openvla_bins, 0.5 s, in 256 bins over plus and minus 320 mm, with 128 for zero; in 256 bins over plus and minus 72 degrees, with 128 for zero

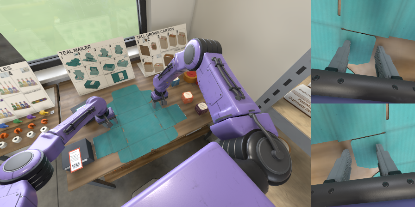R 16 9 889, -8 61 79, -90 31 -32, 50. L -267 120 809, 7 55 83, -89 41 -19, 50. Base. Head -32 54. Camera 743, 0 -58 -81

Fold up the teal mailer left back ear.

125 129 127 128 128 128 136 132 127 129 128 129 128 136 128 128 128 128 128
